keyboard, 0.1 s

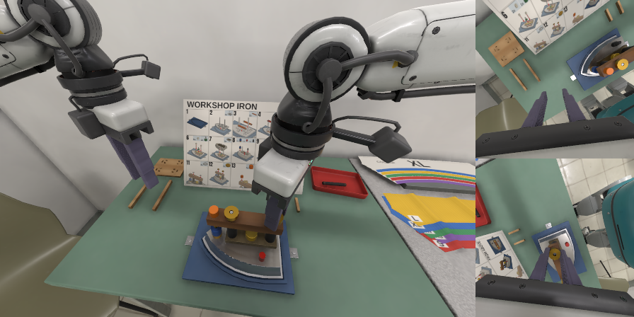R 75 282 170, 0 100 0, -61 0 -80, 27. L -203 247 242, -1 100 0, 85 0 -52, 40. Base. Camera 445, 0 63 78, 100 0 0

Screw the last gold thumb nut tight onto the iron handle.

R> e12 x27
